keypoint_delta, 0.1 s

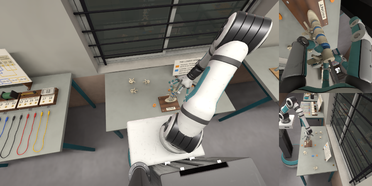R 267 761 428, -50 82 -27, -72 -57 -39, 40, tips 0 -23 131, 93 -30 143, 17 26 135, -16 25 134, -93 -30 143. Base. Camera 981, 0 88 48, 100 0 0

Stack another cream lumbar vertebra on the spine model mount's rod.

R502501500502502502496497498t500499500i500500500m500501500r500501500l501500500 B500500500
